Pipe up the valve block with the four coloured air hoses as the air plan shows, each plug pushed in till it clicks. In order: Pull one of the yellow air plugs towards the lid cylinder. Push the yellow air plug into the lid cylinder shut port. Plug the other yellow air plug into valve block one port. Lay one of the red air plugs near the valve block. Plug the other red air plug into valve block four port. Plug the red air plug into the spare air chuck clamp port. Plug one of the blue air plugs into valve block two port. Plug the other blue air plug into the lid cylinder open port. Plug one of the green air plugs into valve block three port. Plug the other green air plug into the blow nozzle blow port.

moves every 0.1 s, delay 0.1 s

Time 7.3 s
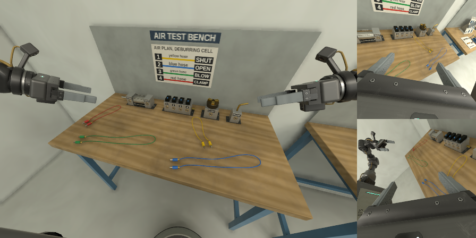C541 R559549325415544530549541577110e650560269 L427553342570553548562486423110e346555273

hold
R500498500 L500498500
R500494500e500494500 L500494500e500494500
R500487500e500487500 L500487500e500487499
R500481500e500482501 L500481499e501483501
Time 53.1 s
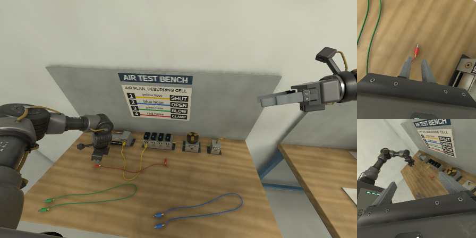C541 R559549325415544530549541577110e650560269 L379667346455589494486500599025e381564318

L484531497
L482535498
L485530498
L490520498e499517495
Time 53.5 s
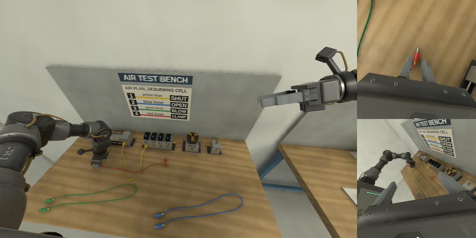C541 R559549325415544530549541577110e650560269 L373679345455589493485500599025e381571317

L495509498
L498503499
L500500500
L500500500500500500474
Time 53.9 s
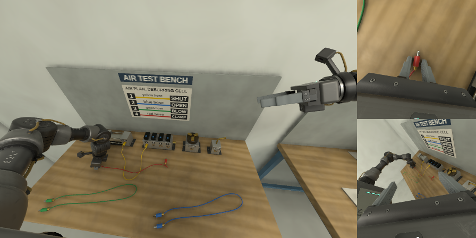C541 R559549325415544530549541577110e650560269 L371683345455589493486500599025e380576316

hold
hold
hold
hold
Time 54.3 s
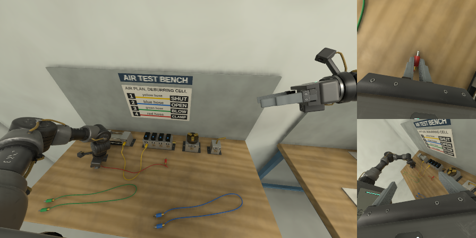C541 R559549325415544530549541577110e650560269 L371683345455589493486500599013e380576316

hold
L501498500
L502489500
L505477500500501500500
L515465495500505500500
L527459489500511500500
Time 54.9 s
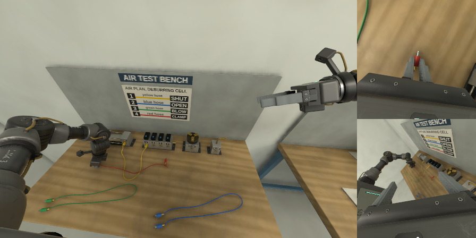C541 R559549325415544530549541577110e650560269 L372679345455589494486500599013e379573315

L540466479500519500500
L551479473499526500500e508483509
L557489468499530501500e522489519
L560493469499532501500e537491528
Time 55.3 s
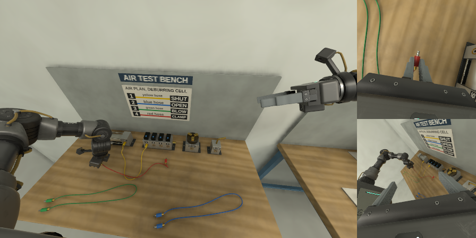C541 R559549325415544530549541577110e650560269 L386666338455589505510499599013e377564316

L562495472499533500500e550496531
L563495479499533500500e565495535
L565497488499533500500e576496533
L567499497500533500500e580496528
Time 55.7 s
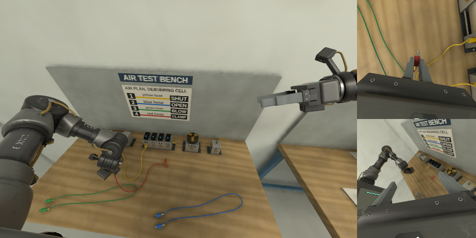C541 R559549325415544530549541577110e650560269 L411663327461589524553500585013e396562327

L568501508500533500500e569498519
L567503517499532500500
L566505525499531500500
L564505531500530499500
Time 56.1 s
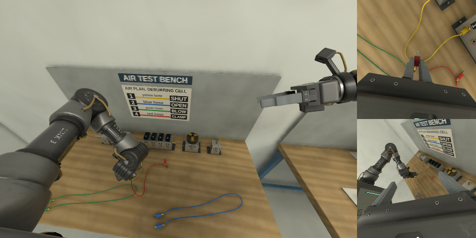C541 R559549325415544530549541577110e649560269 L437663329475589538584501554013e423561335

L561506535501529499500e503509500
L560506537500528499500e493515498
L557507538500526499500e493515498
L551508539500523499500e499510499
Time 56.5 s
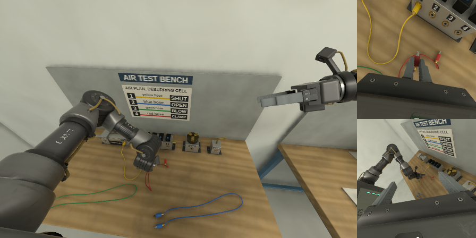C541 R559549325415544530549541577110e650560269 L463666342492589544599501516013e427564336

L540512541501518499500e502508500
L527514542501512498500e504509498
L514514536500506499500
L505511527500502499500
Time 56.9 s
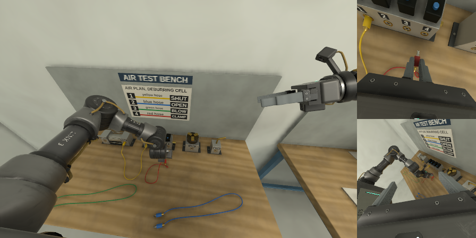C541 R559549325415544530549541577110e650560269 L479670358503589545600501491014e429568335

L500507515
hold
hold
hold
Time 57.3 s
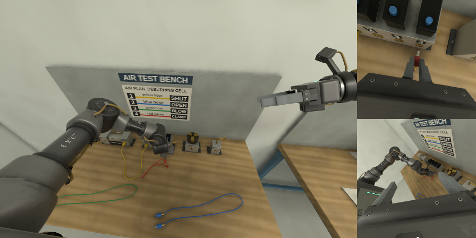C541 R559549325415544530549541577110e650560269 L481673365505589545599500489014e430570335

hold
hold
L500500505
L500500509
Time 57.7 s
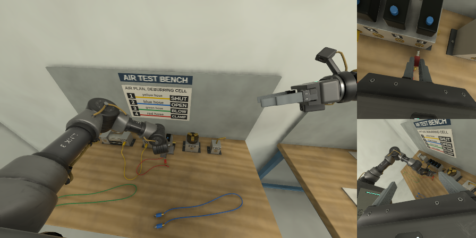C541 R559549325415544530549541577110e650560269 L481673365505589545599500489014e429570335

L501500511
L501500510
L501500509
L501500509
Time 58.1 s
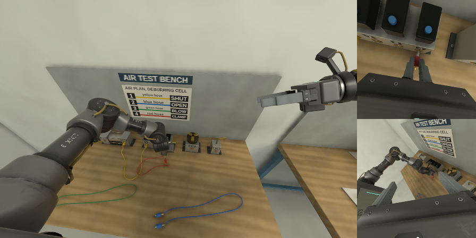C541 R559549325415544530549541577110e650560269 L481673369505589545599500489014e430570335

L501499511
L501500514
L501500514
L501500514
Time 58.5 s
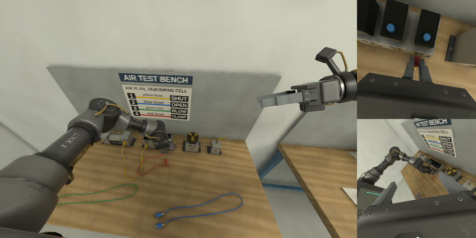C541 R559549325415544530549541577110e650560270 L482673372505590544599500489013e431570336

hold
hold
hold
L500500504
L499500498
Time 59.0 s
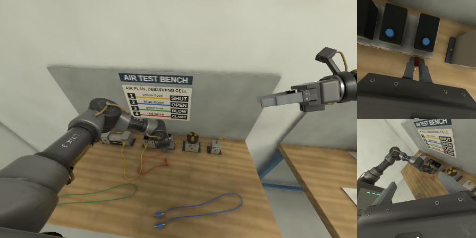C541 R559549325415544530549541577110e650560270 L482673373505590543599500489013e431571336

hold
L500500497
hold
hold
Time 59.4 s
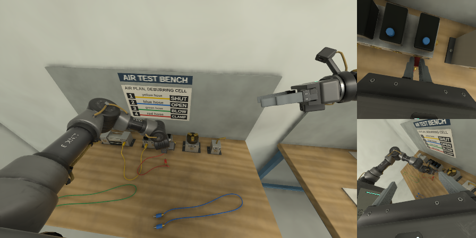C541 R559549325415544530549541577110e650560269 L481673372505589545599500489013e430570335

hold
L500500498500500500512
L500500499
L500500500
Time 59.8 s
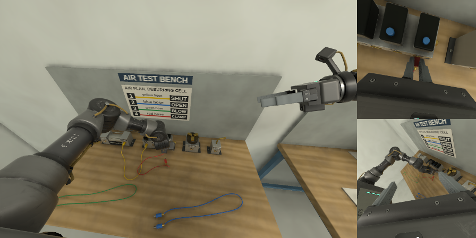C541 R559549325415544530549541577110e650560269 L482673372505589545599500489016e430571335

hold
hold
L500499500
L499490496
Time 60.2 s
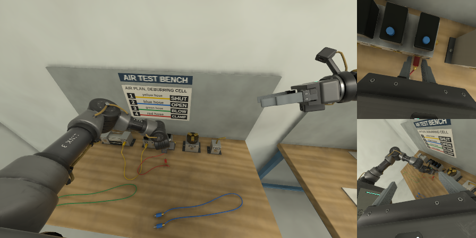C541 R559549325415544530549541577110e650560269 L482673372505589545599500489025e431571335

L499480488
L498473473500496500500e499481502
L498474459500490500500e507483503
L499488448500484500500e522498501
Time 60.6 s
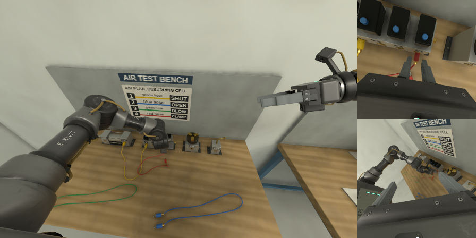C541 R559549325415544530549541577110e650560269 L481667367504589546600500491025e429566335

L500503447501481500500e535511499
L501511457501483501500
L501509471501487501500e533509498
L500506484e521504498
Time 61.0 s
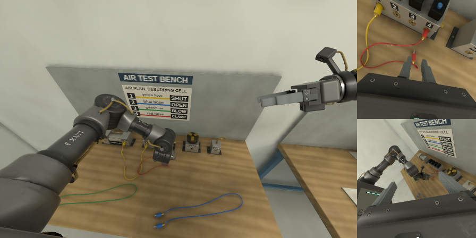C541 R559549325415544530549541577110e650560269 L481665348495588546599499513025e439568336

hold
L499501498
hold
hold
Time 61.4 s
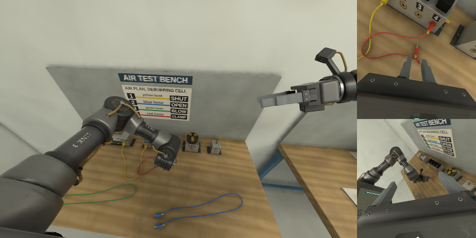C541 R559549325415544530549541577110e650560269 L481667344491588546598500519025e444569335

L499509505498499500500
L498519511495499499500
L496530516494498499500
L496534517494499498500
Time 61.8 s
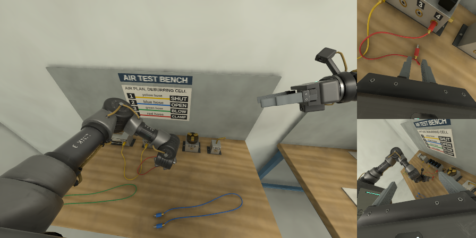C541 R559549325415543530549541577110e650560269 L480671346491590543598500520025e442571335

L496529514
L498520509498500499500
L499510504
L500503501
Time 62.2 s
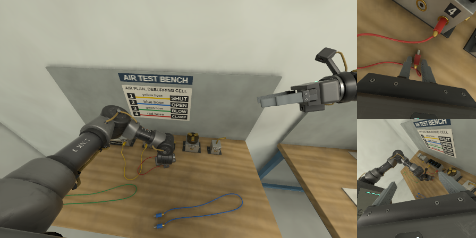C541 R559549325415544530549541577110e650560269 L479682351492592538598500521025e439578333

hold
L500500499500500500475
hold
L500500500
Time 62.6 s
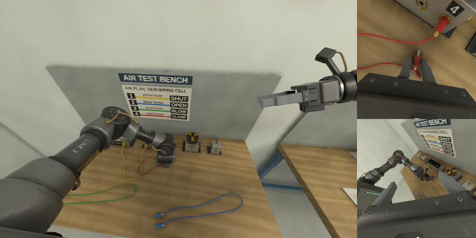C541 R559549325415544530549541577110e650560269 L479683352492592538598500521025e438579333

hold
hold
hold
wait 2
L500491498
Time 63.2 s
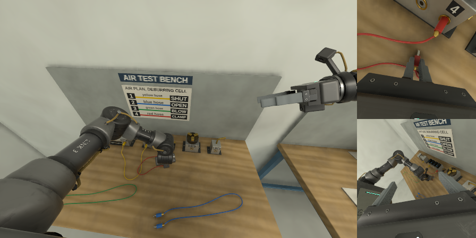C541 R559549325415544530549541577110e650560269 L479683352492592538598500521014e438579333

L501480497
L507467495501502500500e505476505
L517460493501504500500e513471505
L534465494502507500500e528476502
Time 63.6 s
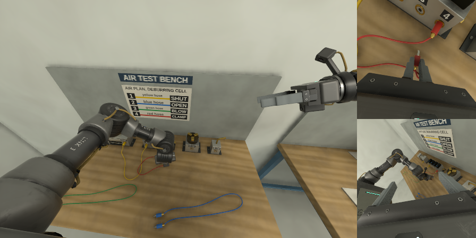C541 R559549325415544530549541577110e650560269 L480676351492592538598500520014e438574334

L549476495503510500500
L559488496504513501500
L561497498504514501500
L560506501504514500500
